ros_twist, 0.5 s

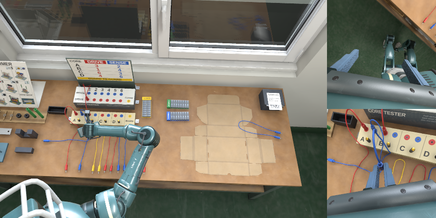R 526 -174 869, 47 13 -87, 11 -99 -9, 13. L 225 271 1116, 0 0 -100, 0 -100 0, 110. Base. Camera -117 -360 2196, 42 -16 -89, -34 -94 1

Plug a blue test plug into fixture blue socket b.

right_twist: {linear: {x: 0.162, y: -0.068, z: -0.022}, angular: {x: -0.06, y: -0.59, z: 0.19}}
right_gripper: {position: 0.000}
left_twist: {linear: {x: 0.000, y: 0.000, z: 0.000}, angular: {x: 0.00, y: 0.00, z: 0.00}}
left_gripper: {position: 0.110}
cmd_vel: {linear: {x: 0.000, y: 0.000}, angular: {z: 0.000}}
